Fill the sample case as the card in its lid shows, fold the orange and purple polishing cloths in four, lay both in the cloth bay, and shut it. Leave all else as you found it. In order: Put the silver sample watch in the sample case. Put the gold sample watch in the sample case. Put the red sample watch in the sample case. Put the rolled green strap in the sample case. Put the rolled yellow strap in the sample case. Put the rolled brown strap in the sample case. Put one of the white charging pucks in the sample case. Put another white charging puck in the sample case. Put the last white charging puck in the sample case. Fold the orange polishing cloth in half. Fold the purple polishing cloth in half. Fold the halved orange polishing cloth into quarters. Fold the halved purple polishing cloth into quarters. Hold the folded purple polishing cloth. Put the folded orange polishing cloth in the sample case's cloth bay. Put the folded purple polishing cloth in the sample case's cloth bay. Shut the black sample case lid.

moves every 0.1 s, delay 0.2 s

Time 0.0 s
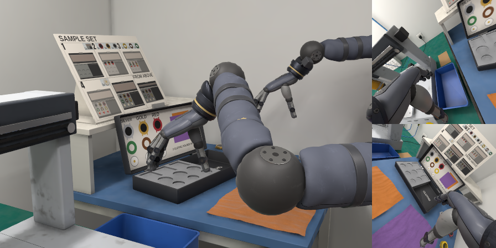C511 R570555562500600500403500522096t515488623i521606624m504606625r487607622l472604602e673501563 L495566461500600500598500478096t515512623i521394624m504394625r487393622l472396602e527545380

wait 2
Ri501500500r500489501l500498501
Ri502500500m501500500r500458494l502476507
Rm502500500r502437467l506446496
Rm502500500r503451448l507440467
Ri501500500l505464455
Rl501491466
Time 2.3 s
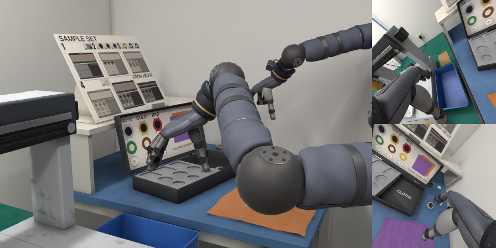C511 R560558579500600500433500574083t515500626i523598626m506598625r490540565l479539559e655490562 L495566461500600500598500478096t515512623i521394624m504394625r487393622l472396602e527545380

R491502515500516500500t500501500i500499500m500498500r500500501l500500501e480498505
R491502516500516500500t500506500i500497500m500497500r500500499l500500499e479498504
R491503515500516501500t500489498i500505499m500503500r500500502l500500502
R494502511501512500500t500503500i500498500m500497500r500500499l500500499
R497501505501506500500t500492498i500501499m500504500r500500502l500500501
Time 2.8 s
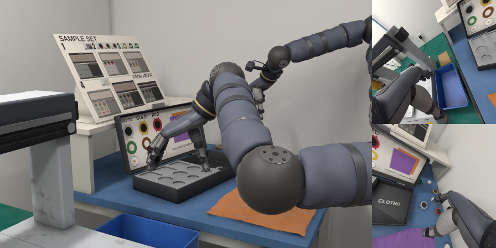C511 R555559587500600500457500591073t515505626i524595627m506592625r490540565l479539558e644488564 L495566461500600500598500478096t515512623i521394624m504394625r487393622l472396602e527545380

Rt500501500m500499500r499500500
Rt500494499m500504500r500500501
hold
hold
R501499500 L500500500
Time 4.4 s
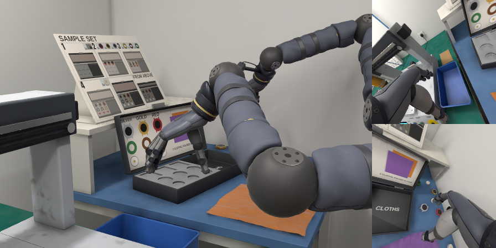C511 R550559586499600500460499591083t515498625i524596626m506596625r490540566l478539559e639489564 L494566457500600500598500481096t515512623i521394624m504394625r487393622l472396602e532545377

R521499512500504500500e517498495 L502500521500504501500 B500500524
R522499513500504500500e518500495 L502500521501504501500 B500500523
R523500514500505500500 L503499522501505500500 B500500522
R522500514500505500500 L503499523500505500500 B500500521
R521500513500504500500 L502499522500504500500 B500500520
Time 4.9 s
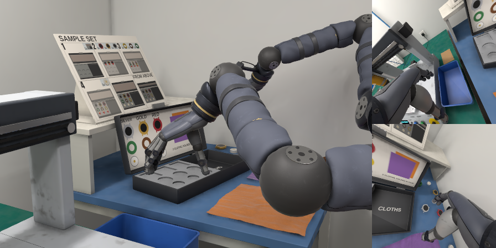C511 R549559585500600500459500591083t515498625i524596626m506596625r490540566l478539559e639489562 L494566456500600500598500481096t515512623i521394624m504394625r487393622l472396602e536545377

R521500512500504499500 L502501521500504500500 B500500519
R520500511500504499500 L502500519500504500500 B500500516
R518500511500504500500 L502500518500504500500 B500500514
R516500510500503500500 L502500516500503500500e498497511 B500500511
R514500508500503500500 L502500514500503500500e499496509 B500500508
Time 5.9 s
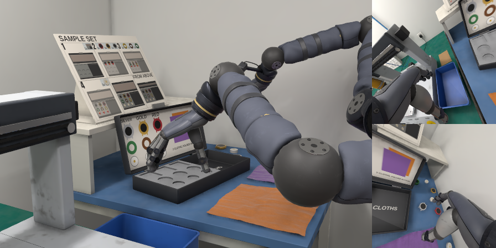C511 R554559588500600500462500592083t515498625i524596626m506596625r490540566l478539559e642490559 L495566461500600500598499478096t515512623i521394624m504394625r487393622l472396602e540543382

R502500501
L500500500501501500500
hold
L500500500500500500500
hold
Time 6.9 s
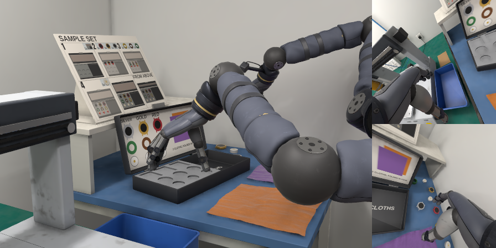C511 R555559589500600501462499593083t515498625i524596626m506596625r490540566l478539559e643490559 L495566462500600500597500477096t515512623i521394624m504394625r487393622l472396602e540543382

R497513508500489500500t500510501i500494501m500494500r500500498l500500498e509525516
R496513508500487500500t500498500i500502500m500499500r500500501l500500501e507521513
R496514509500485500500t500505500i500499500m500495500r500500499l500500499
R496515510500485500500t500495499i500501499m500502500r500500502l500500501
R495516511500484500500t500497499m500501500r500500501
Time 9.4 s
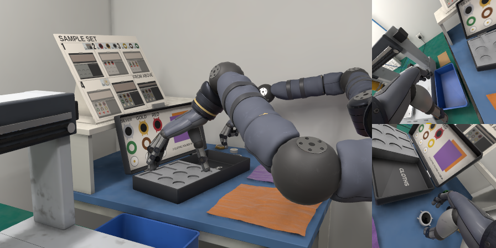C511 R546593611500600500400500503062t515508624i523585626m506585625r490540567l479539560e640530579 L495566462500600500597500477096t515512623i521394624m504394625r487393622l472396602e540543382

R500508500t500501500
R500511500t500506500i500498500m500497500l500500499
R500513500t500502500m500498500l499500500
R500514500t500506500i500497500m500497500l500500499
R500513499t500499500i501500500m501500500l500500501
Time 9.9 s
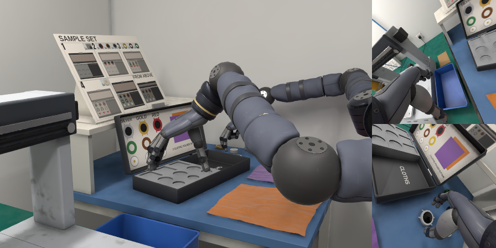C511 R546598612500600500400500503057t515512624i523584626m506584625r490540566l479539559e639531580 L495566462500600500597500477096t515512623i521394624m504394625r487393622l472396602e540543382

R501511499i500499500
R501509499
R500506500
Rm499500500
hold
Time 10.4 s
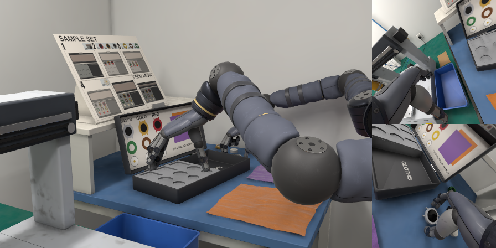C511 R546603611500600500400500503057t515511624i523583626m507583625r490540566l478539560e638532580 L495566462500600500597500477096t515512623i521394624m504394625r487393622l472396602e540543382

hold
Rt500505500i500495500m500495500
hold
Rt500505500i500495500m500495500
Rt500504500i500495500m500495500
Rt500504500i500495500m500495500
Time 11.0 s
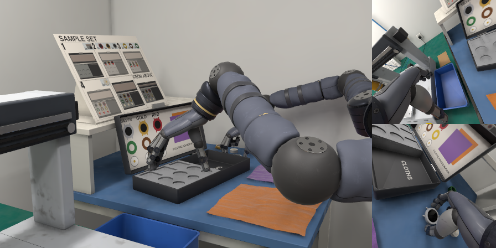C511 R546603611500600500400500503047t515516624i523578626m506578625r490540566l478539560e638532580 L495566462500600500597500477096t515512623i521394624m504394625r487393622l472396602e540543382

Rt500504500i500495500m500495500
Rt500504500i500494500m500495500
Rt500500499i500499500m500499500
Rt500506499i500498499m500498499l501500499
Rt501512498i500496499m500496499r500500497l501500497
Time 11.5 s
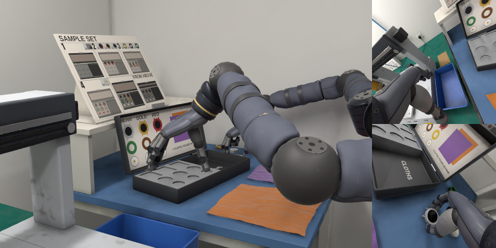C511 R546603611500600500400500503039t515518624i524572626m506573626r490540566l478539560e638532580 L495566462500600500597500477096t515512623i521394624m504394625r487393622l472396602e540543382

Rt501516497i499493498m500494498
Rt501514498r500500497l501500497
Rt501514498i499492499m500492498r500500497l501500497
hold
Rr500500497l500500498
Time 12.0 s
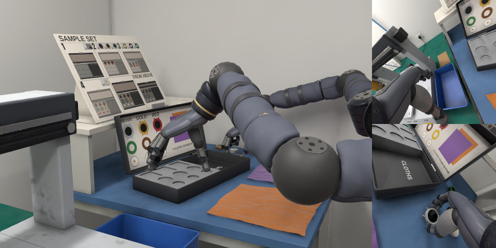C511 R546604611500600500400500503037t515520624i524572625m506573625r490540562l479539556e638532580 L495566462500600500597500477096t515512623i521394624m504394625r487393622l472396602e540543382

Rm500493498r500501497l500500498
hold
R501493500t501515497r500501498l500501498
R500482500
R499472498500498500500
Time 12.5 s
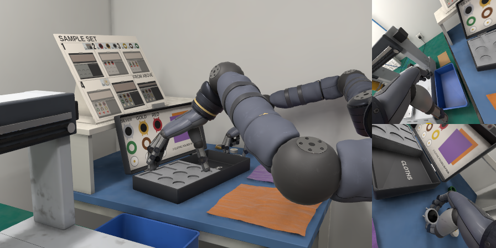C511 R546603611500600500400500503037t515520624i524571626m506572625r490540558l479540553e638532580 L495566462500600500597500477096t515512623i521394624m504394625r487393622l472396602e540543382

R497469493500496500500r499501499l500501499
R492469485500494500500
R485470475500492500500
R480475468500490500500r500502499l500501499
R477483464500489500500
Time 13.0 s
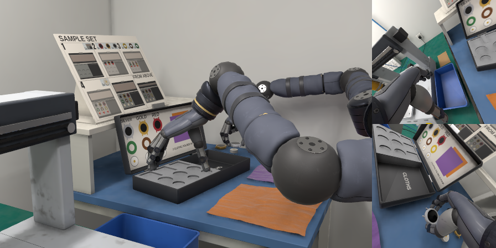C511 R542587606500600500400500494037t515520624i524571626m506572625r490541557l478541551e639530580 L495566462500600500597500477096t515512623i521394624m504394625r487393622l472396602e540543382

R475491463500489500500
R473496462500488500500
R471498460500486500500
R469498459500486500500
R467499458500486500500
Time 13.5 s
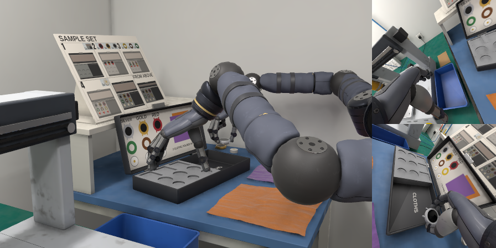C511 R529582586500600500404500472037t515520624i524571626m506572625r490543556l478542551e629534582 L495566462500600500597500477096t515512623i521394624m504394625r487393622l472396602e540543382

R466499457499485500500
R464499457499485500500
R464499458500486501500
R464499459500486501500
R465499461500487500500
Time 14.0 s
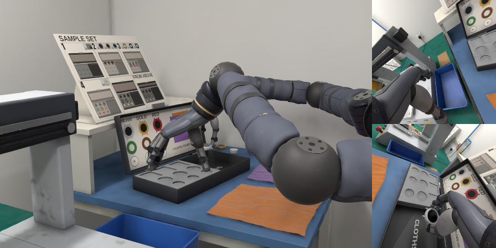C511 R510582563500600500415500448037t515520624i524571626m506572625r490543556l478542551e607544582 L495566462500600500597500477096t515512623i521394624m504394625r487393622l472396602e540543382

R466501463500489500500
R467504466500491501500
R468505468500492501500
R469506470500492500500
R470507473501493500500e464505479
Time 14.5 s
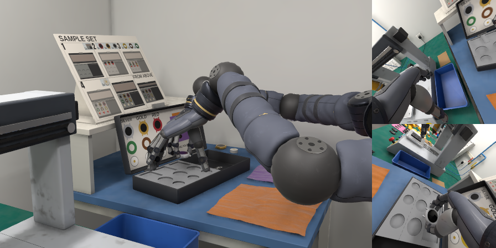C511 R492583545500600500427500432037t515520624i524571626m506572625r490543556l478542551e583553574 L495566462500600500597500477096t515512623i521394624m504394625r487393622l472396602e540543382

R472508475501494500500e467502479
R475507477500494501500e472502480
R477507480500494501500
R483505486500496501500
hold
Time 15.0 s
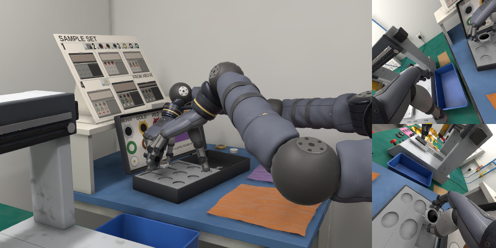C511 R477587532500600500436500423037t515520624i524571626m506572625r490543556l478542551e566555563 L495566462500600500597500477096t515512623i521394624m504394625r487393622l472396602e540543382

R499500499
hold
hold
R498500501
R495501503
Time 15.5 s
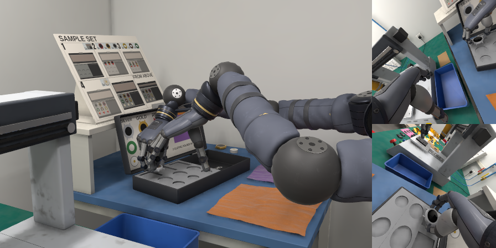C511 R475588530500600500437500423037t515520624i524571626m506572625r490543556l478542551e564555561 L495566462500600500597500477096t515512623i521394624m504394625r487393622l472396602e540543382

R494502505500501500500
R494503505
R494503504500501500500
R495504503500501500500
R498505502
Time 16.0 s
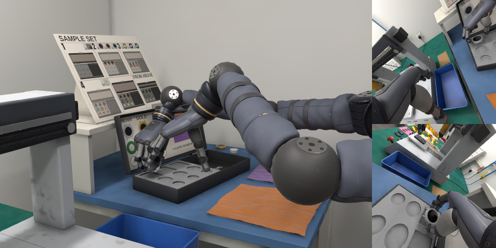C511 R472589532500600500436500423037t515520624i524571626m506572625r490543556l478542551e562555559 L495566462500600500597500477096t515512623i521394624m504394625r487393622l472396602e540543382

R500505501500501500500
R500505500
R500505500
hold
R500501500
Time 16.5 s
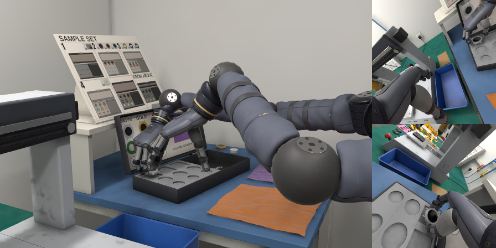C511 R471592533500600500435500424037t515520624i524571626m506572625r490543556l478542551e562556559 L495566462500600500597500477096t515512623i521394624m504394625r487393622l472396602e540543382

hold
hold
R501500500
R502500500
R502500501
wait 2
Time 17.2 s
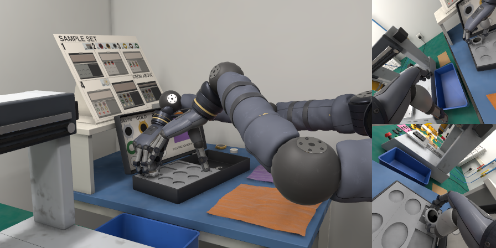C511 R472593533500600500435500424037t515520624i524571626m506572625r490543556l478542551e563557559 L495566462500600500597500477096t515512623i521394624m504394625r487393622l472396602e540543382

hold
Rt501507499i499496499m500497499
Rt500499500i500499500m500499500
Rt500499500i500502500m500501500
Rt500498500i500503500m500503500
Rt500497500i500504500m500504500
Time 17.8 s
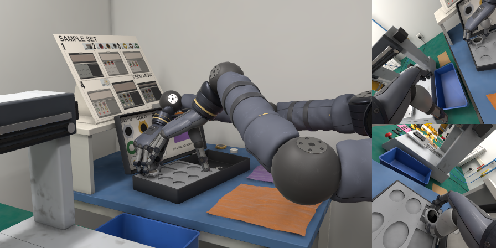C511 R472593533500600500435500424040t515518625i524572626m506573625r490543556l478542551e563557559 L495566462500600500597500477096t515512623i521394624m504394625r487393622l472396602e540543382

Rt500496500i500507500m500505500r500499502l500499501
Rm500504500r500497504l501497503
Rt500499500i500503500r500499505l500499504
Rr500499503l501499503
Rr500501504l501499505
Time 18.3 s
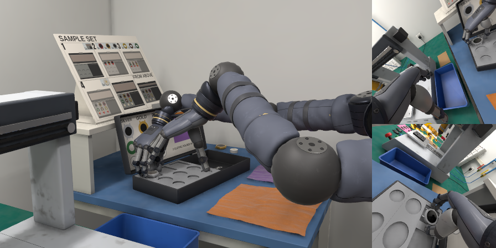C511 R472593533500600500435500424050t515514624i524579626m506579625r490541559l478540553e563557559 L495566462500600500597500477096t515512623i521394624m504394625r487393622l472396602e540543382

hold
Rr500500503l500500504
hold
Rr500499501
Rr500499501
R501496499t500499500i500501500m500501500r500499501
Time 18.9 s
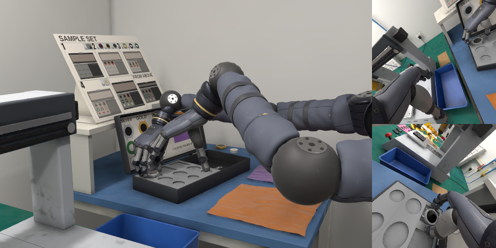C511 R472593533500600500435500424050t515514624i524579626m506579625r490541565l478539560e563557559 L495566462500600500597500477096t515512623i521394624m504394625r487393622l472396602e540543382

R501489499
R504483499500501500500t500498500i500502500m500502500r500500501
R509481499500503500500m500502500
R515483499500505500500t500497500i500502500m500503500
R518487500500505500500t500498500m500502500
R516492501500504500500
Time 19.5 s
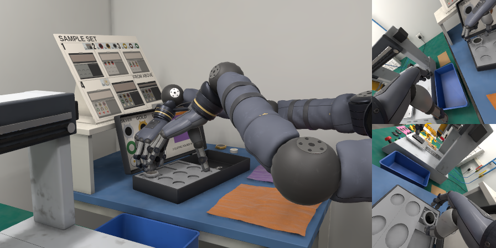C511 R474586533500600500433500426054t515512624i524581626m506582625r490540566l478539560e566554563 L495566462500600500597500477096t515512623i521394624m504394625r487393622l472396602e540543382

hold
hold
hold
R500500499
R502499501
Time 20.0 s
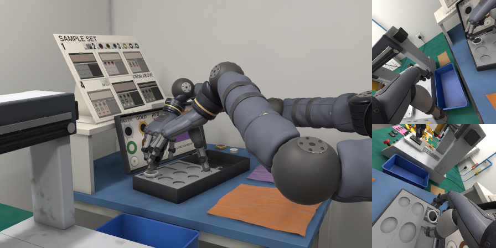C511 R479583533500600500429500429057t515511624i524582626m506583625r490540566l478539560e570554566 L495566462500600500597500477096t515512623i521394624m504394625r487393622l472396602e540543382

R509498508500504500500
R516497515500508500500t500499500i500501500
R521496521500510500500
R524496523500511500500m500501500
R525496525500513500500
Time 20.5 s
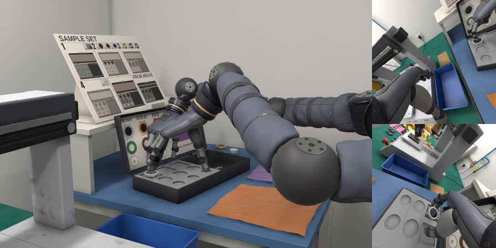C511 R484582537500600500424500435057t515511624i524583626m506583625r490540566l478539560e577553571 L495566462500600500597500477096t515512623i521394624m504394625r487393622l472396602e540543382

R526495526500514500500i500501500
R528496528500515500500
R529496530500515499500t500499500
R530497532500516499500
R530497533500517500500
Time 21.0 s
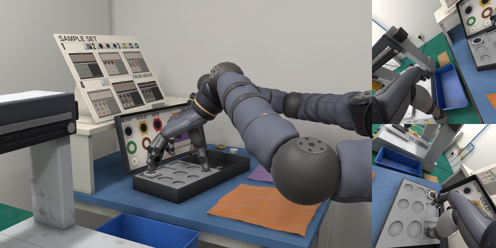C511 R498580551500600500410500456059t515510625i524584626m506584625r490540566l478539560e596548580 L495566462500600500597500477096t515512623i521394624m504394625r487393622l472396602e540543382

R531499535500517500500
R532500536500517500500
R533500536501518500500e541484503
R534500535502519499500e540485499
R535500536502519499500
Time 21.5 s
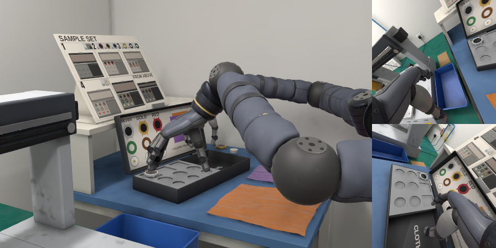C511 R515579569500600501401500486059t515510625i524584626m506584625r490540566l478539560e619539583 L495566462500600500597500477096t515512623i521394624m504394625r487393622l472396602e540543382

R535501537502519499500
R533501538502519500500
R530502538502519500500
R524502539502519499500
R519502540503518499500
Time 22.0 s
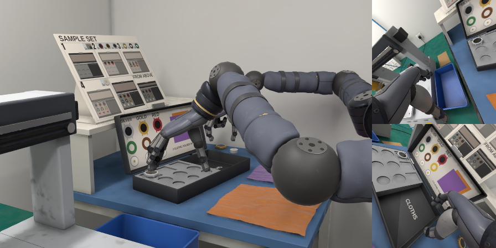C511 R533580589501600504402500521059t515509625i524584626m506584625r490540566l478539560e637531580 L495566462500600500597500477096t515512623i521394624m504394625r487393622l472396602e540543382

R513503541502517499500
R509504542502516499500e498502501
R504507542502514499500e490507504
R501509542502514499500
R497511541501513499500
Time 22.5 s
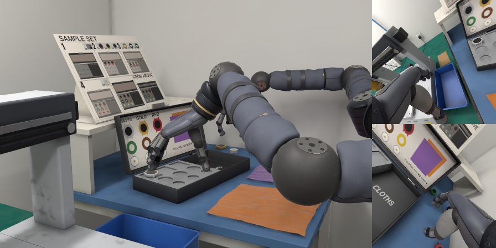C511 R541581611504600506414500551059t515509625i524584626m506584625r490540566l478539560e638530580 L495566462500600500597500477096t515512623i521394624m504394625r487393622l472396602e540543382

R495512540501513499500
R493512539502512499500
R491513538502511499500t500501500m500499500
R489512535502511499500m500499500
R488511533502510499500m500500499
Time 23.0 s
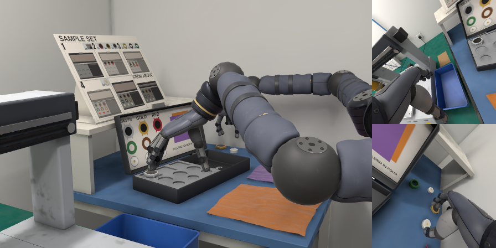C511 R539588633508599507428501570059t515509625i524584626m506584625r490540566l478539560e626535582 L495566462500600500597500477096t515512623i521394624m504394625r487393622l472396602e540543382

R488511531501509500500m500501500
R488510527501507500500m500501500
R492506516501504500500
hold
hold
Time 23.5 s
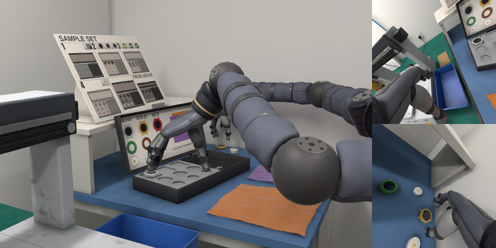C511 R534594649510599506440501580059t515510625i524584626m506584625r490540566l478539560e611543583 L495566462500600500597500477096t515512623i521394624m504394625r487393622l472396602e540543382

R500498499501500500500
hold
hold
R500500499
hold
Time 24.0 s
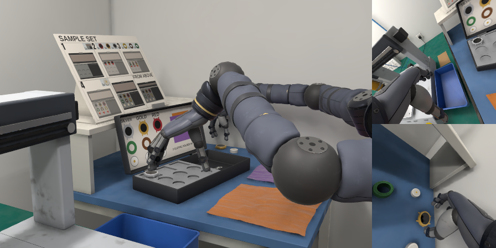C511 R533594650510599507441500581059t515510625i524584626m506584625r490540566l478539560e611543583 L495566462500600500597500477096t515512623i521394624m504394625r487393622l472396602e540543382

R501501500i500499500m500499500
R501505500500501500500
R501510500500502500500t500503500
R501512500500503500500t500501500
R501513500500503500500
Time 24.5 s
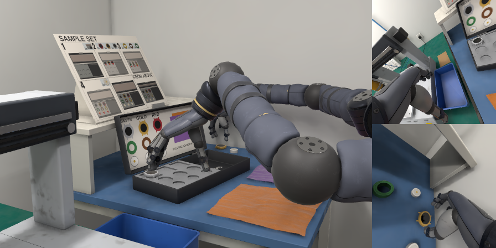C511 R534595649510599507442500581058t515510625i524583626m506583625r490540566l478539560e611544583 L495566462500600500597500477096t515512623i521394624m504394625r487393622l472396602e540543382

R501513500500502500500
R501512500500502500500
R501511499500502500500
R501507499
R500503500500501500500
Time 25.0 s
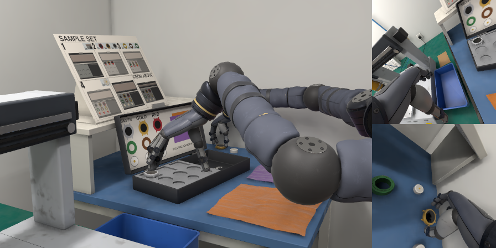C511 R534602649510599507445500584057t515511625i524583626m506583625r490540566l478539560e610545583 L495566462500600500597500477096t515512623i521394624m504394625r487393622l472396602e540543382

hold
hold
Rt500504500i500496500m500496500
Ri500495500m500495500
Rt500504500m500495500
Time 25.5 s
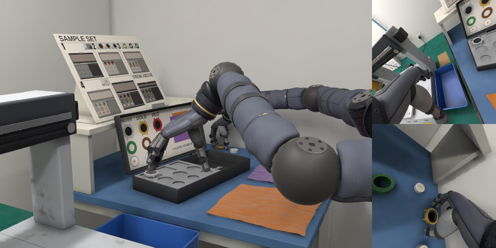C511 R534603649510599507446500584055t515512625i524582626m506582625r490540566l478539560e610545583 L495566462500600500597500477096t515512623i521394624m504394625r487393622l472396602e540543382

Rt500504500i500495500m500495500
Rt500504500i500495500m500495500
Rt500504500i500494500m500495500
Rt500504500i500494500m500495500
Rt500501500i500494500m500498500
